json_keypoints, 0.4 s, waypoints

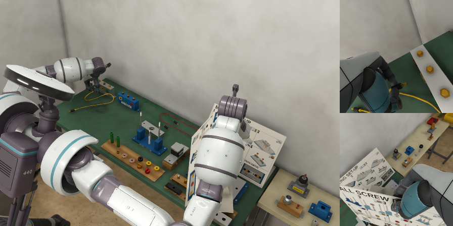R 517 -585 1285, 27 60 -75, 38 -78 -49, 0, tips 21 50 152, 29 66 153, 6 67 154. L 789 454 854, 0 -19 -98, 7 -98 19, 0, tips 24 -44 132, 27 -70 135, 9 -56 79. Base. Camera -432 -896 2150, 66 40 -63, 56 -83 6
{"right": {"points": [485.1, -657.0, 1375.2, 513.1, -576.9, 1289.7, 520.7, -592.5, 1279.9], "thumb": [21.3, 50.0, 152.4], "index": [29.1, 66.1, 153.4], "middle": [6.3, 67.5, 154.1]}, "left": {"points": [789.5, 476.2, 972.3, 789.8, 443.8, 856.3, 788.4, 463.4, 852.5], "thumb": [23.5, -44.2, 131.8], "index": [27.2, -70.0, 134.7], "middle": [8.9, -55.8, 78.9]}, "base": [0.0, 0.0, 0.000]}

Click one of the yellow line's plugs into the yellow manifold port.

{"right": {"points": [484.5, -657.3, 1375.4, 512.3, -576.9, 1290.2, 520.0, -592.5, 1280.3], "thumb": [30.0, 91.1, 130.4], "index": [28.8, 38.3, 138.5], "middle": [7.2, 50.5, 145.0]}, "left": {"points": [808.7, 474.6, 958.4, 809.8, 443.3, 842.1, 807.9, 462.9, 838.6], "thumb": [28.2, -63.6, 122.5], "index": [31.8, -50.3, 121.8], "middle": [8.9, -55.9, 79.0]}, "base": [0.0, -0.1, 0.000]}
